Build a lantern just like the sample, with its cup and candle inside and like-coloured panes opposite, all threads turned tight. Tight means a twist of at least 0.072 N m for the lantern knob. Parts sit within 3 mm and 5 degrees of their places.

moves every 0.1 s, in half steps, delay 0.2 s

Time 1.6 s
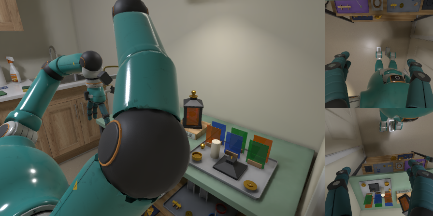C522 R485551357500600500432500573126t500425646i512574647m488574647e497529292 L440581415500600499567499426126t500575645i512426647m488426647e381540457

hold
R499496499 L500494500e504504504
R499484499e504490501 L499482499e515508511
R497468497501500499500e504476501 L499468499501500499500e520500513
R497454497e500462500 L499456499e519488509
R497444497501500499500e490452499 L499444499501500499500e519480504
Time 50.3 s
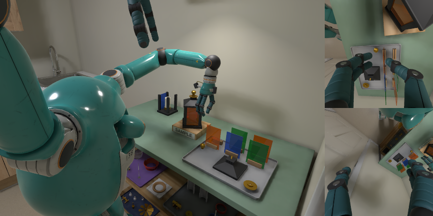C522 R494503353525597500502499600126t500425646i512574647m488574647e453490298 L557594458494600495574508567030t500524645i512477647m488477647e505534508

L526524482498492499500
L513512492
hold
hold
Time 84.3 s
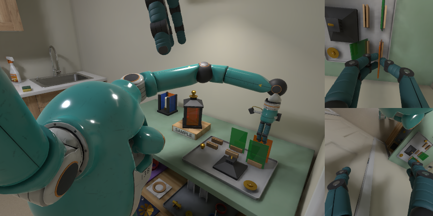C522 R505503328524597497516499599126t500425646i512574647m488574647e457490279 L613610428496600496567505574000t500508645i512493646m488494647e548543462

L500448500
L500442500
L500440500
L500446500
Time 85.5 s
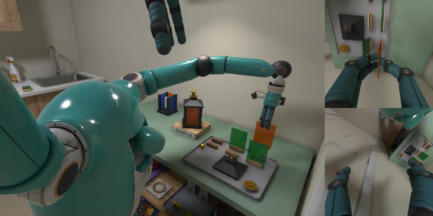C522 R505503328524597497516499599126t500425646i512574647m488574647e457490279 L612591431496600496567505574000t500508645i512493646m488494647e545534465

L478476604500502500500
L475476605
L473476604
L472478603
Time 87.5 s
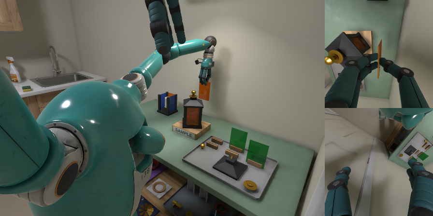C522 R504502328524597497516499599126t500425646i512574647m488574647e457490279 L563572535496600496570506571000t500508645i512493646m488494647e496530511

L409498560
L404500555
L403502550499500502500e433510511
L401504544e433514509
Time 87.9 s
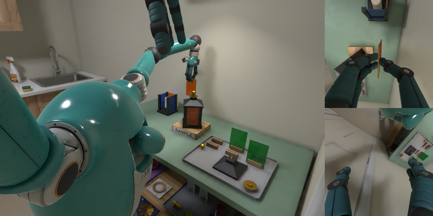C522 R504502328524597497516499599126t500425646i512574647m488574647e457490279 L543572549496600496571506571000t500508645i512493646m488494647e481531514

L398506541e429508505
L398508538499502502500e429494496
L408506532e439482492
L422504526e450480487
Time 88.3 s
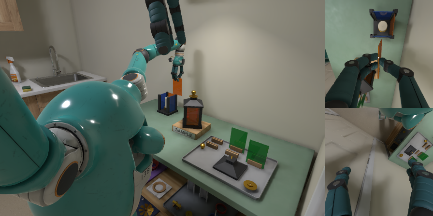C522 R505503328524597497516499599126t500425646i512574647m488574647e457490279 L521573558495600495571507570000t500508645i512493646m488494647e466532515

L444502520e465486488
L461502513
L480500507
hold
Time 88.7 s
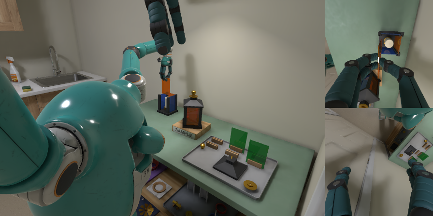C522 R504503328524597497516499599126t500425646i512574647m488574647e457490279 L506574564495600495571507570000t500508645i512493646m488494647e458529513

hold
hold
hold
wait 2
L500504500
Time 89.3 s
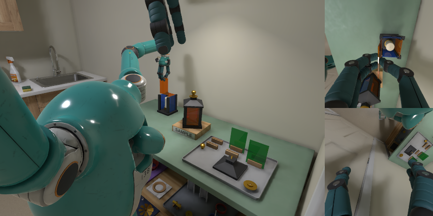C522 R504502328524597497516499599126t500425646i512574647m488574647e457490279 L504574564495600495571507570000t500508645i512493646m488494647e457529513

L500508500499500502500
L500510500
L500510500497502501500
L498512499
L500514500
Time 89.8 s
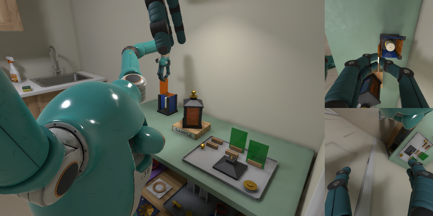C522 R505503328524597497516499599126t500425646i512574647m488574647e457490279 L504576564494600494571508570000t500508645i512493646m488494647e458529513

L500514500
L500514500
L500508500
L500502500
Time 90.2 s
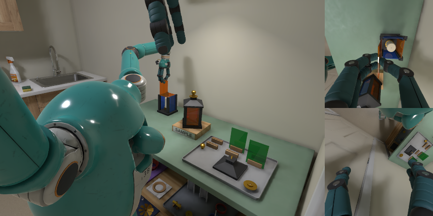C522 R504502328524597497516499599126t500425646i512574647m488574647e457490279 L504579564494600494572509569000t500508645i512493646m488494647e457530513

hold
hold
L500524500
L500552500
L500572500e491518504
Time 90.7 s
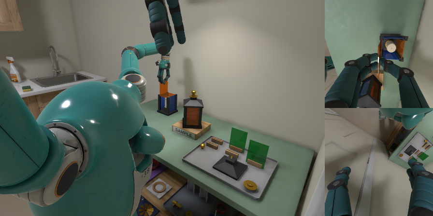C522 R504502328524597497516499599126t500425646i512574647m488574647e457490279 L504580564494600494572509569000t500508645i512493646m488494647e457530513

L500580500e494520506
L500578500e500516504
L501570498502500501500e503512504
L501552498
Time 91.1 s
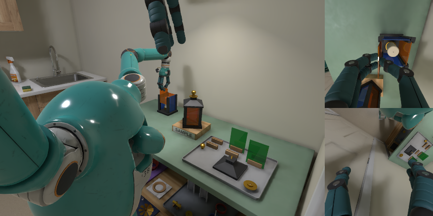C522 R504502328524597497516499599126t500425646i512574647m488574647e457490279 L504596564494600493572509569000t500508645i512493646m488494647e456534514

L498534499
L500524500
L500516500
L500508500
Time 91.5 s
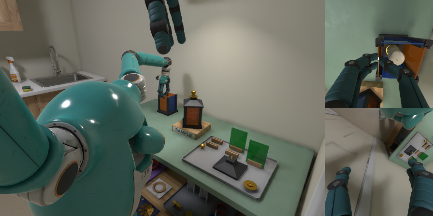C522 R504502328524597497516499599126t500425646i512574647m488574647e457490279 L504607564493600494572509569000t500508645i512493646m488494647e457535515

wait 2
Lt500489495i500509496m500510496
L500504500t500496499i500503499m500504499
L500502500t500501500i500499500m500499500
Lt500502500i500498500m500498500
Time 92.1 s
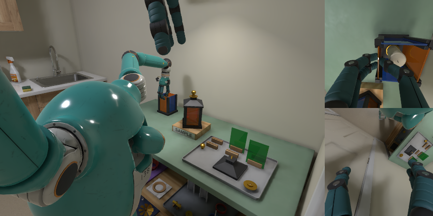C522 R504503328524597497516499599126t500425646i512574647m488574647e457490279 L504608564493600494572509569000t500508645i512492646m488493647e457535515

L500502500t500503500i500497500m500497500
L500496500t500504500i500496500m500496500
L500470500t500512500i500488501m500487500
L506446497t500519500i500480501m500480500
L536438483500506500500t500525500i500475500m500474499e513492500
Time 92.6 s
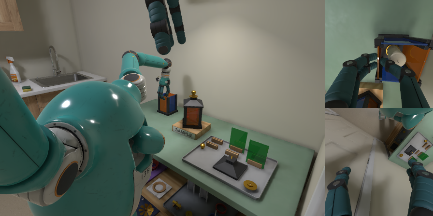C522 R505502328524597497516499599126t500425646i512574647m488574647e457490279 L504607564493600494572509569007t500513645i512488646m488489647e457535515

L571442470500514500500e532494504
L592452461500520500500e547494505
L595462458500522500500m500495500e557494504
L597468455500522500500e561496501
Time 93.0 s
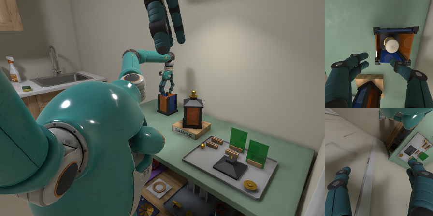C522 R504502328524597497516499599126t500425646i512574647m488574647e457490279 L515594560494600495576508564056t500537646i512464647m488464647e462533515

L595468451501522498500
L592470448501524498500
L590476444500524500500
L591478438501526498500
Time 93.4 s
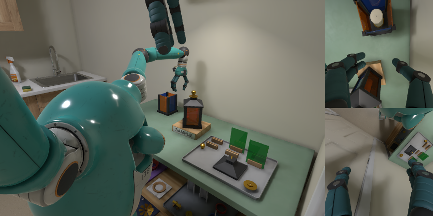C522 R504502328524597497516499599126t500425646i512574647m488574647e457490279 L535586549493600497586507550061t500539645i512462646m488461647e476532515

L586480433501526498500
L581484426499526497500
L577488421499528497500
L569494415501530498500
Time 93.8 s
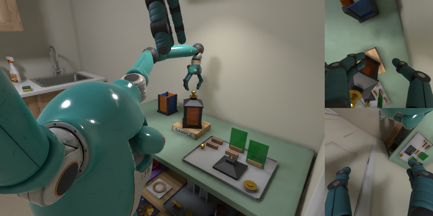C522 R505503328524597497516499599126t500425646i512574647m488574647e457490279 L555582535493600499594507532061t500539645i512461646m488461647e489531513

L563498409501528498500
L556502405499528497500
L551508402498530499500
L544514399498530499500e540494481
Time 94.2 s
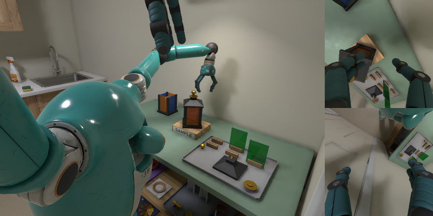C522 R504502328524597497516499599126t500425646i512574647m488574647e457490279 L569581516495600500599505511061t500539645i512461646m488461647e499531510

Re500500500 L537518397499530497500e536492481
L529520395499528497500
L521530393500528500500
L519520394497528496500
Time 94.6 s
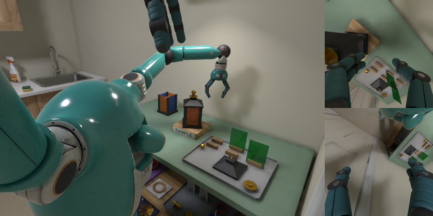C522 R504503328524597497516499599126t500425646i512574647m488574647e457491279 L578584494496600501599504488061t500539645i512461646m488461647e509530505

L511528395496526498500
L504534395498526499500
L503534394499526497500
L500536395498526499500e539500469
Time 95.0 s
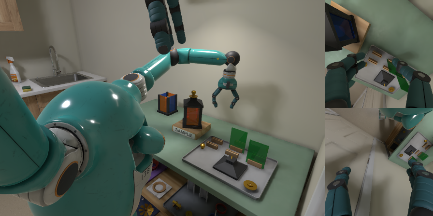C522 R504502328524597497516499599126t500425646i512574647m488574647e457490279 L582590470497600501595503468061t500539645i512461646m488461647e517531500

L494538397498524499500
L490538397498524499500
L487540398498524499500
L485542398498522499500
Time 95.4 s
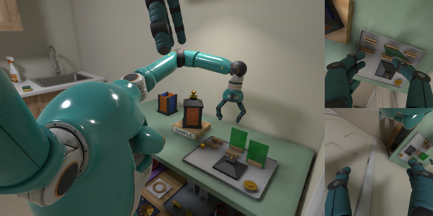C522 R505503328524597497516499599126t500425646i512574647m488574647e457490279 L581598447499600501587502451061t500539645i512461646m488461647e526532493

L483542402498520499500
L482540411498520499500
L483534422498518499500e533510456
L489524444498512499500e524504465
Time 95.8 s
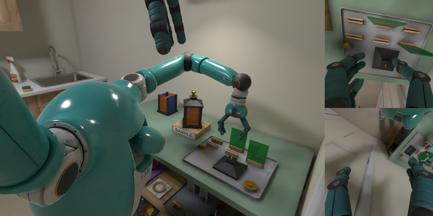C522 R504502328524597497516499599126t500425646i512574647m488574647e457490279 L578607425499600501578501437061t500539645i512461646m488461647e535536483

L493514462498508499500
L496510482
hold
L500500500
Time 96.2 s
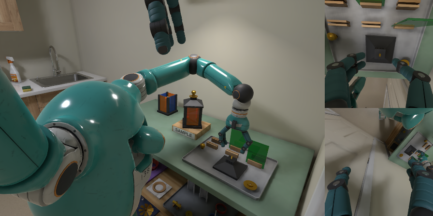C522 R505503328524597497516499599126t500425646i512574647m488574647e457490279 L575612414500600501572501431061t500539645i512461646m488461647e539537477

hold
hold
L500520500t500496500i500504500m500504500
L500540500498502499500t500495500i500505500m500505500
L499550502t500495500i500505500m500505500
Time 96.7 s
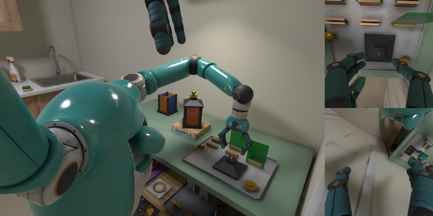C522 R504502328524597497516499599126t500425646i512574647m488574647e457490279 L575613414500600500572500431060t500539646i512462646m488462647e539538477

L499550502t500495500i500505500m500505500
L500544500t500495500i500505500m500505500
L500532500t500495500i500505500m500505500
L500516500t500495500i500505500m500505500
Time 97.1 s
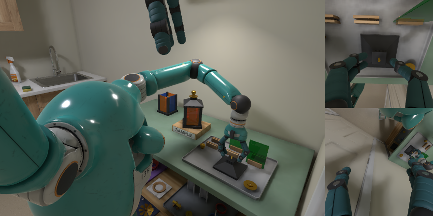C522 R504503328524597497516499599126t500425646i512574647m488574647e457490279 L575624414500600500571500430047t500532646i512468646m488468647e541543477

Lt500495500i500505500m500505500
Lt500495500i500505500m500505500
Lt500495500i500505500m500505500
Lt500495500i500505500m500505500
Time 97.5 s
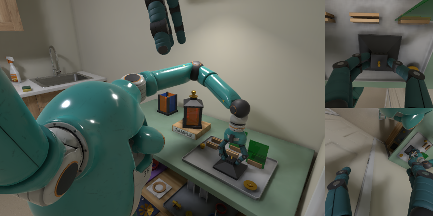C522 R504502328524597497516499599126t500425646i512574647m488574647e457490279 L575626414500600500571500430036t500527646i512474646m488474647e541544477

Lt500500499i500500501m500505500
Lt500490497i500507498m500507498
Lt500480492i500515495m500514495
Lt500472488i500520492m500520492
L500498500
L500484500i500520493m500520493
L500468500
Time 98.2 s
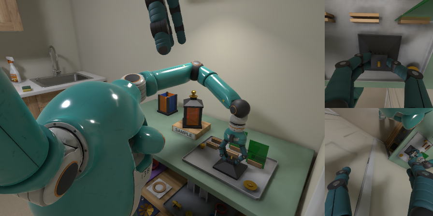C522 R505503328524597497516499599126t500425646i512574647m488574647e457490279 L576626414500600500571500430029t500523645i512477646m488477646e541544477

L500452500
L500444500
L501446498
L498458499
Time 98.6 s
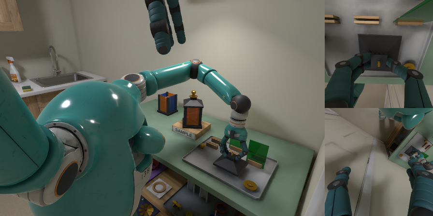C522 R504502328524597497516499599126t500425646i512574647m488574647e457490279 L576618414501600499571499430029t500523645i512477646m488477646e540540478

L500476500
L500492500
hold
hold
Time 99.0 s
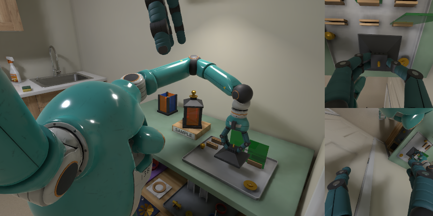C522 R504502328524597497516499599126t500425646i512574647m488574647e457490279 L576611414500600499571499430029t500523645i512477646m488477646e539538478

L499472506e494480503
L497442514
L493422535497500496500
L487414554497500494500
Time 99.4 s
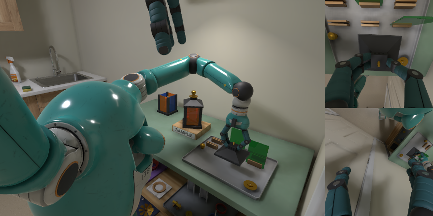C522 R505503328524597497516499599126t500425646i512574647m488574647e457491279 L575605416500600500571499430029t500523645i512477646m488477646e537534480

L484414571497500494500
L483422577497500494500
L481426581498498492500
L478428583499500493500
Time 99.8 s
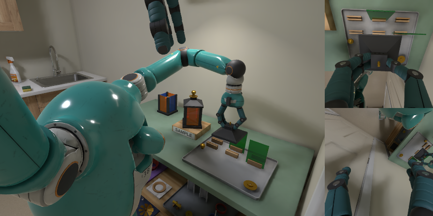C522 R504502328524597497516499599126t500425646i512574647m488574647e457491279 L572587430506600497571493430029t500523645i512477646m488477646e525528492

L478432586499500493500
L476436587500500491500
L474438590502500492500
L473442592504498493500
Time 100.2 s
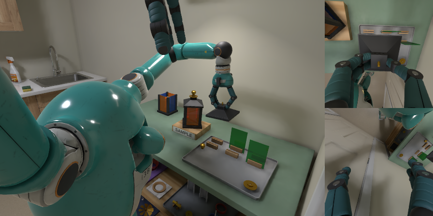C522 R505503328524597497516499599126t500425646i512574647m488574647e457491279 L567572449513599496571488430029t500523645i512477646m488477646e508526504

L473444592504498493500
L470448593506500494500
L468456597506500497500
L466460597506500497500
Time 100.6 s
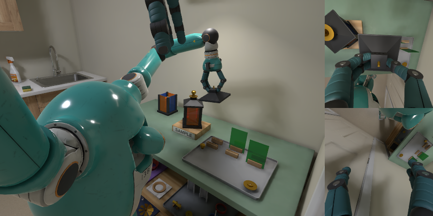C522 R504503328524597497516499599126t500425646i512574647m488574647e457491279 L561560469518598498570486430029t500523645i512477646m488477646e492527511

L465466599506498497500
L462472600507498499500
L459482601506500501500e453518511
L458488602506500501500
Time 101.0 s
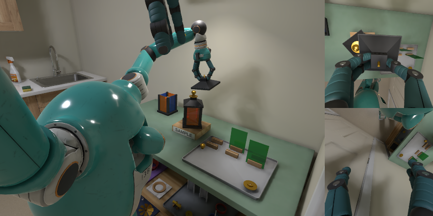C522 R504502328524597497516499599126t500425646i512574647m488574647e457491279 L553553491520598503570487430029t500523645i512477646m488477646e479530514

L456496601507498504500
L455506601506498506500
L454514598505500507500e447494496
L450522596502500508500e444480490
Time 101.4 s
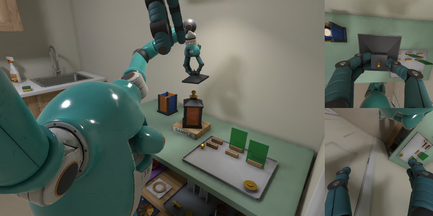C522 R505503328524597497516499599126t500425646i512574647m488574647e457490279 L544552514518598506571492430029t500523645i512477646m488477646e469533516

L450530593502500508500
L451538590501500507500
L451546587500498509500
L450552584498498508500
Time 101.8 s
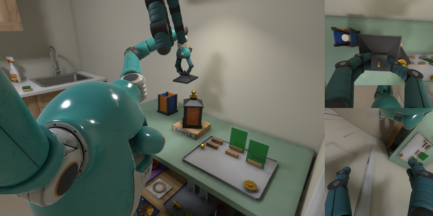C522 R504503328524597497516499599126t500425646i512574647m488574647e457490279 L533559534512599507571496430029t500523645i512477646m488477646e459531514

L450558580498500508500
L451562578498500508500e490512501
L452566572496500507500
L453568570496500507500t500474490m500521492
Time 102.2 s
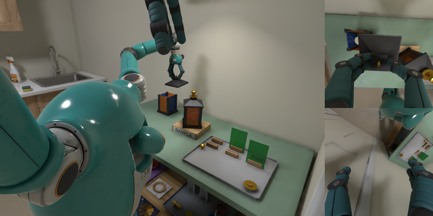C522 R504502328524597497516499599126t500425646i512574647m488574647e457490279 L522572552506600505572499430029t500523645i512477646m488477646e455532514

L457564563496500507500
L464554553494500506500
L474540540
L481526526499500502500
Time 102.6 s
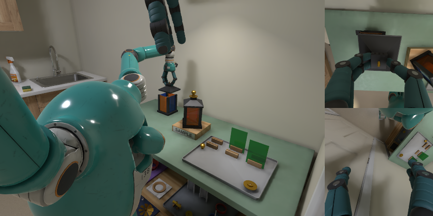C522 R504502328524597497516499599126t500425646i512574647m488574647e457491279 L512586566501600501572500430029t500523645i512477646m488477646e458534514

L492512511
hold
hold
hold
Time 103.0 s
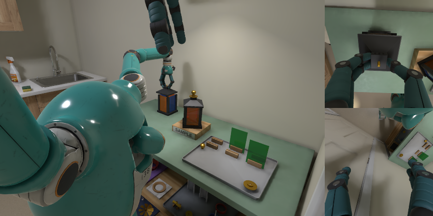C522 R504502328524597497516499599126t500425646i512574647m488574647e457490279 L510589570500600500572500430029t500523645i512477646m488477646e459534515

hold
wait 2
L504504509
L508510515498500499500
L508514511
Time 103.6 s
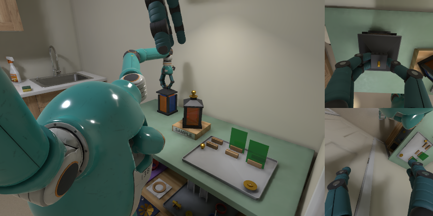C522 R504502328524597497516499599126t500425646i512574647m488574647e457490279 L510590571500600500572500430029t500523645i512477646m488477646e460534515

L504516505
L500514500
L500512500
L500512500e496510503
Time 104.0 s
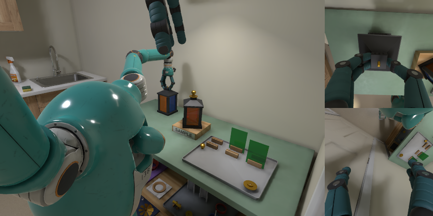C522 R505502328524597497516499599126t500425646i512574647m488574647e457490279 L511593572500600500572500430029t500523645i512477646m488477646e462535515

L500514500
hold
hold
L500504500
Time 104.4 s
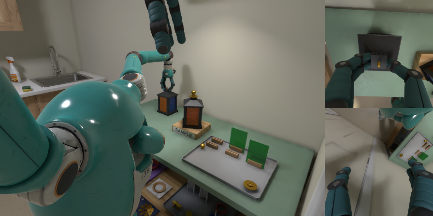C522 R504503328524597497516499599126t500425646i512574647m488574647e457490279 L511595572501600500572499430029t500523645i512477646m488477646e462536516

hold
E501499
E513498
E528495
E535494
E527495
